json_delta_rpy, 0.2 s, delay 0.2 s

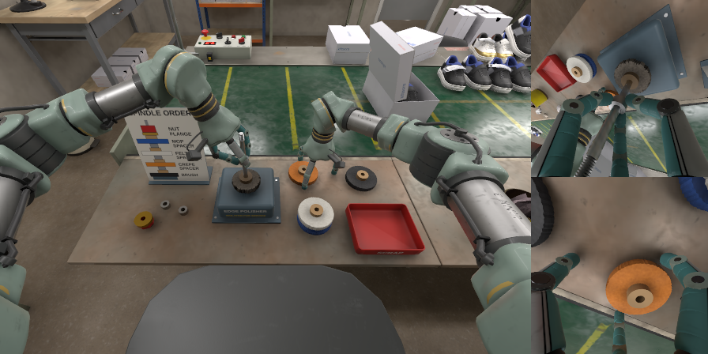R 611 -160 801, 0 0 -100, -1 100 0, 125, tips 0 -70 147, 61 35 146, -61 35 146. L 511 59 967, 0 -40 -91, 0 91 -40, 21, tips 0 18 145, 17 -9 146, -16 -8 145. Base. Head 0 50. Camera 104 0 1384, 64 0 -77, 0 -100 0

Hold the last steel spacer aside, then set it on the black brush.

{"left": {"position": {"x": -0.6, "y": -1.9, "z": 13.7}, "rotation": {"roll": 7.5, "pitch": 0.0, "yaw": 0.0}, "grip": 0.03, "thumb": {"thumb_x": 0.0, "thumb_y": -0.2, "thumb_z": -1.2}, "index": {"index_x": -1.1, "index_y": 1.1, "index_z": -2.0}, "middle": {"middle_x": 1.1, "middle_y": 0.3, "middle_z": -1.1}}}
